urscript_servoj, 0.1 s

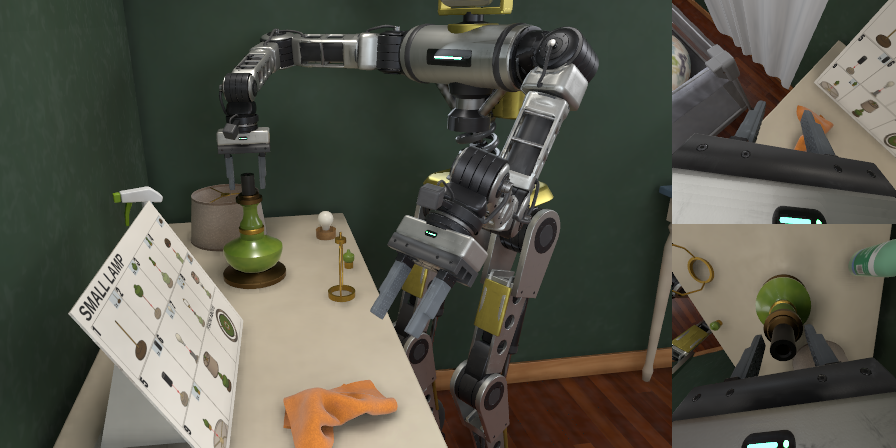R joints 94 58 -105 102 90 -78 167, 441 -280 228, 0 0 -100, 84 -54 0, 56. L joints 33 1 26 91 5 -82 155, 593 365 225, 68 1 -73, 2 -100 0, 50. Torso joints 457. Base. Camera 1020 807 570, -57 -75 -34, -79 61 -2
servoj([1.6401, 1.0042, -1.8382, 1.7846, 1.5628, -1.3594, 2.9154]) # right
rq_move(125) # right
servoj([0.5720, 0.0223, 0.4495, 1.5804, 0.0868, -1.4276, 2.7028]) # left
rq_move(138) # left
set_torso([0.457])
set_base([0.000, 0.000, 0.0000])

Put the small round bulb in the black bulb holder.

servoj([1.6569, 1.0091, -1.8261, 1.7914, 1.5759, -1.3836, 2.9154]) # right
servoj([0.5714, 0.0224, 0.4499, 1.5813, 0.0874, -1.4280, 2.7026]) # left
set_base([0.000, 0.000, -0.0001])
